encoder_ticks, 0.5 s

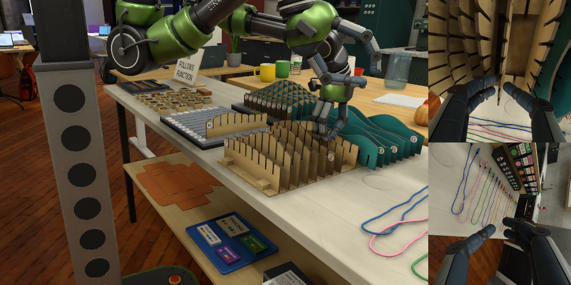R joints 47 -17 142 0 -111 -1, 336 -489 286, 57 -58 -59, 41 -42 81, 12, tips 0 -15 145, 12 14 147, -12 14 147. L joints -55 41 39 -28 -65 -108, 465 -278 89, -16 -6 -98, 98 13 -17, 11, tips 0 14 145, 12 -14 146, -12 -14 146. Torso joints 816. Base. Camera -100 -905 381, 35 86 -36, 92 -38 -1
2581,1857,3665,2052,783,2038,12,0,-15,145,12,14,147,-12,14,147,1427,2514,2488,1726,1304,816,11,0,14,145,12,-14,146,-12,-14,146,816,0,0,2048

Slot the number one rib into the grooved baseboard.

2581,1857,3665,2052,783,2038,13,0,-16,146,12,14,147,-12,14,147,1427,2518,2475,1724,1312,822,0,0,7,145,12,-6,146,-12,-6,146,816,0,0,2048
